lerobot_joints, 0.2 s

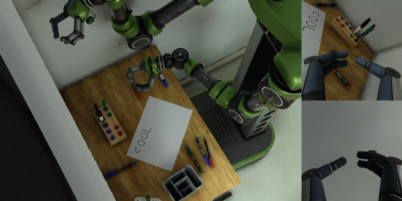R joints 6 49 124 0 -107 -86, 675 -192 669, 78 57 -26, -49 82 31, 22, tips 0 -20 130, 12 19 130, -12 19 130. L joints -69 6 81 -86 -52 -132, 453 -173 124, 81 21 -54, 52 -68 52, 16, tips 0 17 129, 12 -16 131, -12 -16 130. Torso joints 637. Base. Camera 680 572 1962, -14 -33 -93, -91 40 -1
{"right_j1.pos": 5.8, "right_j2.pos": 49.3, "right_j3.pos": 124.4, "right_j4.pos": 0.2, "right_j5.pos": -106.8, "right_j6.pos": -85.8, "right_grip.pos": 18, "right_thumb_x.pos": 0.0, "right_thumb_y.pos": -20.4, "right_thumb_z.pos": 129.5, "right_index_x.pos": 11.5, "right_index_y.pos": 19.2, "right_index_z.pos": 130.4, "right_middle_x.pos": -11.5, "right_middle_y.pos": 19.2, "right_middle_z.pos": 130.5, "left_j1.pos": -68.7, "left_j2.pos": 6.4, "left_j3.pos": 81.3, "left_j4.pos": -86.1, "left_j5.pos": -52.4, "left_j6.pos": -132.0, "left_grip.pos": 13, "left_thumb_x.pos": 0.0, "left_thumb_y.pos": 17.0, "left_thumb_z.pos": 129.3, "left_index_x.pos": 11.5, "left_index_y.pos": -15.9, "left_index_z.pos": 130.6, "left_middle_x.pos": -11.5, "left_middle_y.pos": -15.9, "left_middle_z.pos": 130.4, "t1.pos": 636.9, "forward.pos": 0.0, "left.pos": 0.0, "turn_left.pos": 0.0}

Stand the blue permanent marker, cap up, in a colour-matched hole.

{"right_j1.pos": 5.8, "right_j2.pos": 49.3, "right_j3.pos": 124.4, "right_j4.pos": 0.1, "right_j5.pos": -106.8, "right_j6.pos": -85.8, "right_grip.pos": 18, "right_thumb_x.pos": 0.0, "right_thumb_y.pos": -20.5, "right_thumb_z.pos": 129.7, "right_index_x.pos": 11.5, "right_index_y.pos": 19.4, "right_index_z.pos": 130.6, "right_middle_x.pos": -11.5, "right_middle_y.pos": 19.8, "right_middle_z.pos": 130.6, "left_j1.pos": -71.8, "left_j2.pos": 2.8, "left_j3.pos": 89.8, "left_j4.pos": -75.3, "left_j5.pos": -58.3, "left_j6.pos": -123.4, "left_grip.pos": 13, "left_thumb_x.pos": 0.0, "left_thumb_y.pos": 16.4, "left_thumb_z.pos": 129.3, "left_index_x.pos": 11.5, "left_index_y.pos": -15.9, "left_index_z.pos": 130.5, "left_middle_x.pos": -11.5, "left_middle_y.pos": -16.0, "left_middle_z.pos": 130.3, "t1.pos": 636.9, "forward.pos": 0.0, "left.pos": 0.0, "turn_left.pos": 0.0}
